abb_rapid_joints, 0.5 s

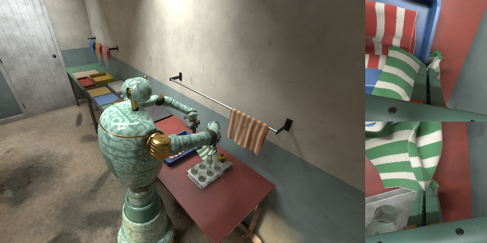R joints 85 13 -108 54 -113 72 -66, 608 -127 112, 17 0 -99, 99 1 17, 2. L joints 90 9 -119 54 -102 67 -61, 606 112 116, 17 1 -98, 98 0 18, 2. Torso joints 401. Base. Camera -306 -842 1084, 53 65 -55, 78 -62 2
T_ROB_R: MoveAbsJ [84.9,12.8,-107.8,53.8,-113.1,72.3,-65.9], vmax, fine, tool0;
T_ROB_R: g_MoveTo 2.4;
T_ROB_L: MoveAbsJ [89.9,9.0,-119.1,53.8,-102.0,66.7,-61.2], vmax, fine, tool0;
T_ROB_L: g_MoveTo 2.4;
Set_torso [400.5];
Set_base [0.0,0.0,0.0];

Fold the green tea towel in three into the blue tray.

T_ROB_R: MoveAbsJ [86.7,13.9,-108.0,56.3,-113.1,73.6,-65.4], vmax, fine, tool0;
T_ROB_R: g_MoveTo 5.5;
T_ROB_L: MoveAbsJ [91.5,9.8,-119.1,56.0,-102.1,67.5,-60.5], vmax, fine, tool0;
T_ROB_L: g_MoveTo 0.0;
